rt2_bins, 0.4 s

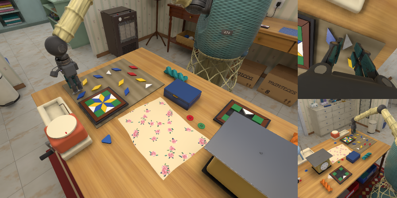R 776 -696 49, 0 0 -100, -36 -93 0, 36. Base. Camera 1185 -66 577, -64 -29 -71, -40 92 -1

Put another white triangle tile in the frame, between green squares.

0 127 129 117 128 128 128 174 128 128 128
